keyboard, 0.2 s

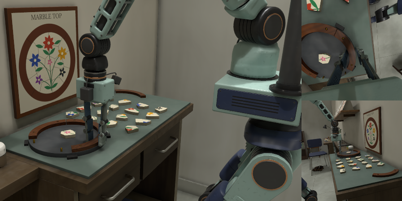R -152 421 926, -1 100 0, 89 0 -46, 33. Base. Camera 468, 1 31 95, 100 -4 0

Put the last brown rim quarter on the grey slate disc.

> r7
